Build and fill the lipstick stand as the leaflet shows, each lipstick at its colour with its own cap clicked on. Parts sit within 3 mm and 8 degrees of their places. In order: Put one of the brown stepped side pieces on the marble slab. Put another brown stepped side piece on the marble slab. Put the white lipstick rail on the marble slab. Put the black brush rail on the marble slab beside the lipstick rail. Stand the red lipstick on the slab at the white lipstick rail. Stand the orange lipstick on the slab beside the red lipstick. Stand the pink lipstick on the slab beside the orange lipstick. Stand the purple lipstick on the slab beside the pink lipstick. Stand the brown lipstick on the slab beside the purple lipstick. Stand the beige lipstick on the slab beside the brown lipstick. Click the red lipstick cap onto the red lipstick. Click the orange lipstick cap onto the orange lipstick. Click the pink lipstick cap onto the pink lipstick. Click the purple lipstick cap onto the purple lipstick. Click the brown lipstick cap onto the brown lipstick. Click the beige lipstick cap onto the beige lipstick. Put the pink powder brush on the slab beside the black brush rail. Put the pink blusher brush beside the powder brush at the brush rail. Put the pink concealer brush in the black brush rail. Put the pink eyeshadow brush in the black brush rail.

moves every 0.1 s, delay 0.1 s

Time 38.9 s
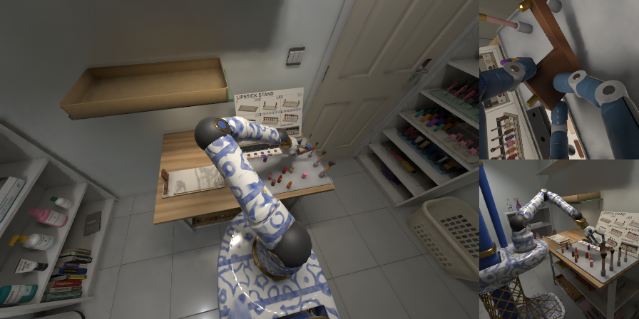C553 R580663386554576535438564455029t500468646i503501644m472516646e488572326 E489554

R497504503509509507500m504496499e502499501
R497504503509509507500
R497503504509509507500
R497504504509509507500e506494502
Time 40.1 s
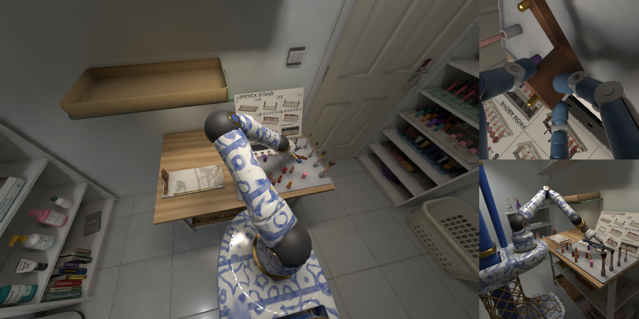C553 R576670390546576545412547510029t500468646i502501644m473517647e495569329 E489554

R499506500508509508500
R499507500507508508500
R500507500506507507500
R500506500505506505500
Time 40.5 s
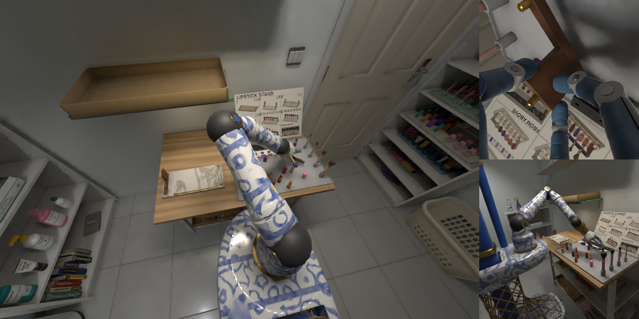C553 R576673390543576548410535526029t500468646i502501644m473517647e496571331 E489554

R500505500504504504500
R500504500502502502500
R500503500
hold
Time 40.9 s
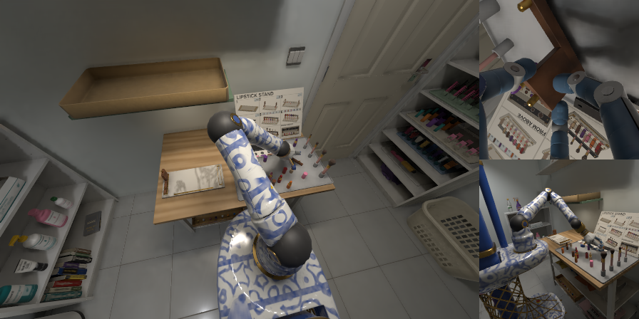C553 R576675390543576549410531531029t500468646i502501644m473517647e495573332 E489554

R500500500
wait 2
R500500500
R498503499502500497500
R497505498504500495500
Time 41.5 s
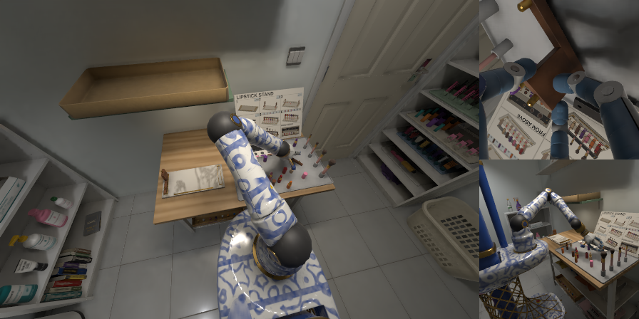C553 R576675390544575549411532531029t500468646i502501644m473517647e493575332 E489554

R497504498504500495500
R499504499502500497500
R500505500
R500505500
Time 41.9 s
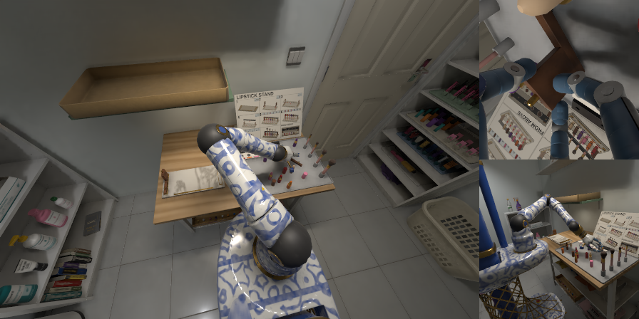C553 R575677390547571552412535532029t500468646i502501644m473517647e486583331 E489554

R500504499
R500499500t500504499m504494499
hold
hold
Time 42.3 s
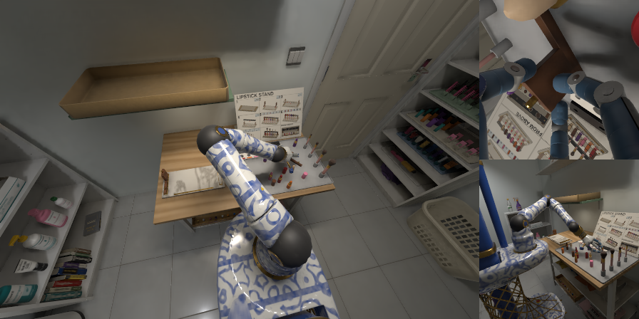C553 R575677390548571552412535532028t500468646i502501644m473516647e486584331 E489554

hold
Rt500505499m505495498
hold
Rt500503500m503497499
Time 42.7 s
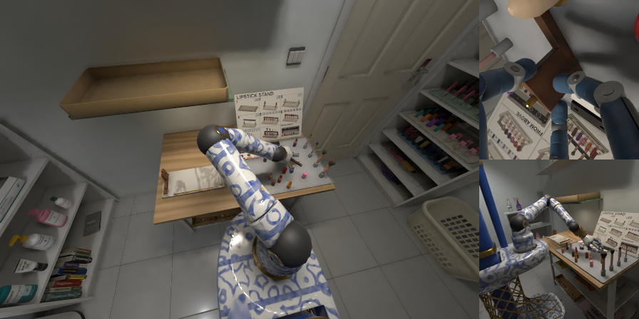C553 R575677390548571552412535532028t500468646i502501644m473516647e486584331 E489554

R500500499t500501500m500499500
Rt500499500i501500500m499500500
Rt500498499i502501500m498500500
Rt500497499m498500500
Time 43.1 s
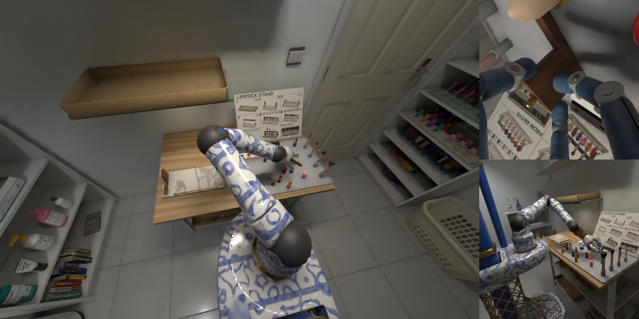C553 R575677390548571552412535532031t500466646i503501644m471517647e486584331 E489554

Rt500497500i503502500m497501500
Rt500493500i510506501m494503499
Rt500490500i519511502m492505499
Rt500493501i523513503m494503500
